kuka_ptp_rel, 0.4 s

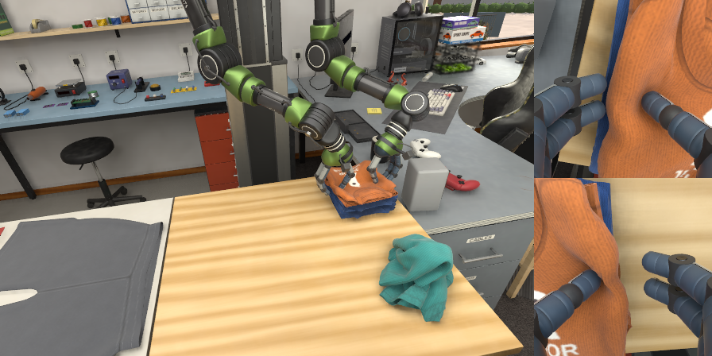R joints -46 14 61 33 -54 118, 390 162 73, 0 -6 -100, 6 -100 6, 32, tips 0 -26 145, 12 23 146, -12 24 146. L joints 36 -5 82 39 -95 64, 365 334 65, 1 -6 -100, 23 -97 6, 27, tips 0 23 146, 12 -21 147, -12 -21 146. Torso joints 836. Base. Camera 1134 -121 632, -83 9 -55, 16 99 -7

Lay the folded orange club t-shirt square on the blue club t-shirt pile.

R: PTP_REL {A1 1.45, A2 -0.81, A3 1.22, A4 -0.13, A5 -1.14, A6 -1.04}
R: GRIP(20.3)
R: SET_thumb({thumb_x 0.0, thumb_y 1.9, thumb_z 0.3})
L: GRIP(14.9)
